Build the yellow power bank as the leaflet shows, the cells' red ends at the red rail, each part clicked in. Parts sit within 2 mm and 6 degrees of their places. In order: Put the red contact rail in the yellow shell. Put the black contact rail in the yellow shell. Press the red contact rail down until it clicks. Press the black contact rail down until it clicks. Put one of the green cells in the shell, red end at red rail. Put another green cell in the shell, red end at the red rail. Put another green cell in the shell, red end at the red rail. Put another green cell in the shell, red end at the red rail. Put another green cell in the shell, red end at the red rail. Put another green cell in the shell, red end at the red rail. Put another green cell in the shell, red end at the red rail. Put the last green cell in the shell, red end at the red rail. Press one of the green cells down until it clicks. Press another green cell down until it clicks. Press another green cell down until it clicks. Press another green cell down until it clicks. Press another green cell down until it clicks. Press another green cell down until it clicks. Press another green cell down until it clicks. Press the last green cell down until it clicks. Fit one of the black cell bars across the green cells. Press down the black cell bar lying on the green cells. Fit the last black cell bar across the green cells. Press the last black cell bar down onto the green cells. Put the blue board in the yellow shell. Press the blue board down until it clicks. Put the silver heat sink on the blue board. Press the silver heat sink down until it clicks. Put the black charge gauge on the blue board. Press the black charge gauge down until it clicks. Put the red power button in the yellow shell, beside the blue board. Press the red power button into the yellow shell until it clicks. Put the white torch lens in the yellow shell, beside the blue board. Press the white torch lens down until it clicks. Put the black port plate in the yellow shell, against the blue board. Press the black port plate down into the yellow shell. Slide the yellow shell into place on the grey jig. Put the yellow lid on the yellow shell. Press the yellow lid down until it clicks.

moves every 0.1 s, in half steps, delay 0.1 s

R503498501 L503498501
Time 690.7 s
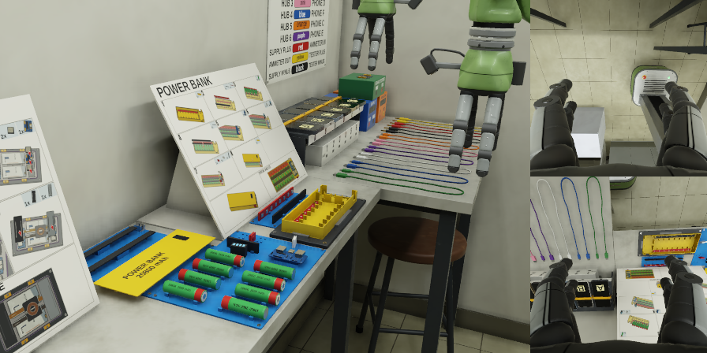C518 R552526556500600500459500409126t518426647i518574647m482574647r482426647e628479556 L574547449500600500541500591126t518574647i518426647m482426647r482574647e645512464

B501502500
B505507501
B511514503
R499500498 B516521504
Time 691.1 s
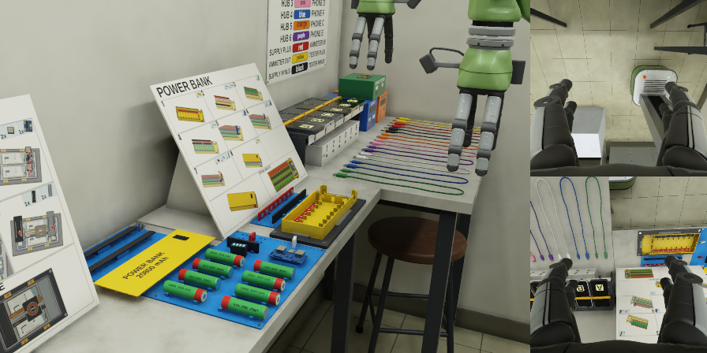C518 R551526555500600500459500409126t518426647i518574647m482574647r482426647e627479555 L573546448500600500541500591126t518574647i518426647m482426647r482574647e643512463

B521527505
B526534506
B530539508
B533544509
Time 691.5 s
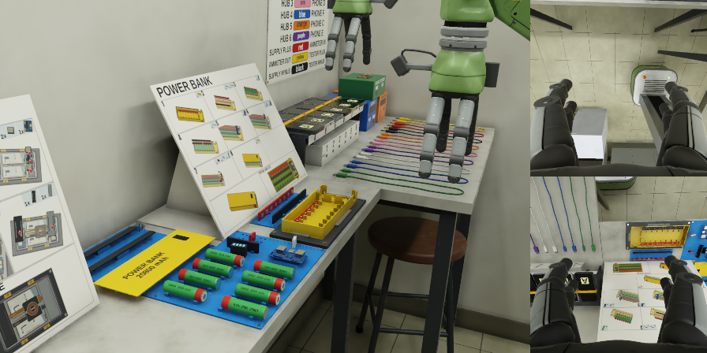C518 R538526547500600500460500408126t518426647i518574647m482574647r482426647e613479548 L562547440500600500540500592126t518574647i518426647m482426647r482574647e631512455

B536548509
B540552509
B541554510
B542556511
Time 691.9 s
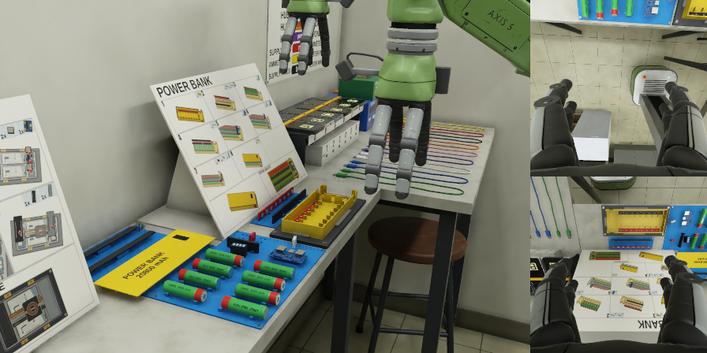C518 R512526528500600500463500407126t518426647i518574647m482574647r482426647e590479533 L538547422500600500537500593126t518574647i518426647m482426647r482574647e611512442

B543557511
B543557511
B542556510
B540553510
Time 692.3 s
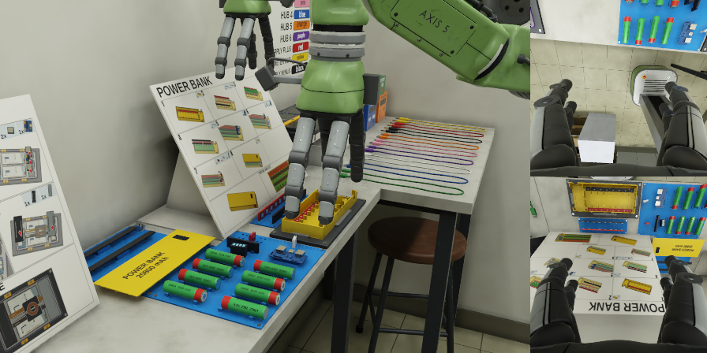C518 R487526509500600500466500406126t518426647i518574647m482574647r482426647e563479515 L517547404500600500534500594126t518574647i518426647m482426647r482574647e586512424

B539551510
B536547509
B533543508
B529538507
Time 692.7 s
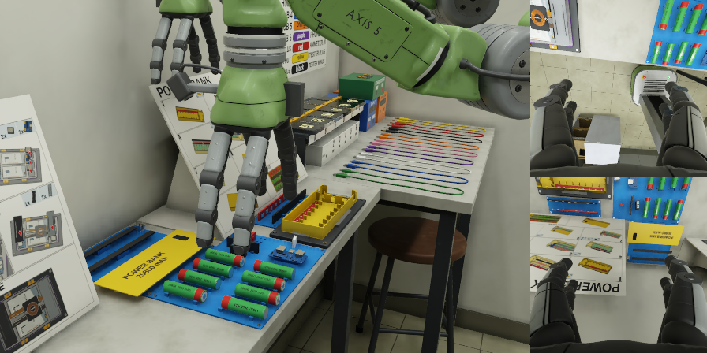C518 R460526488500600500469500405126t518426647i518574647m482574647r482426647e538479498 L493547383500600500531500595126t518574647i518426647m482426647r482574647e564512408

B525533506
B520527505
B515520504
B510512503
